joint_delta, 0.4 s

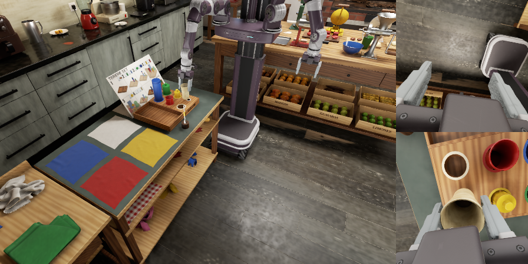R joints 2 80 -13 87 2 13 -3, 571 -202 152, 21 0 -98, -1 -100 0, 58. L joints 56 7 67 73 0 32 -56, 261 486 279, 0 0 -100, 0 -100 0, 94. Torso joints 866. Base. Camera 1697 541 931, -65 -38 -66, -49 87 -2

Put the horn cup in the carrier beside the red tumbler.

R491600465292488640521494 B500500500
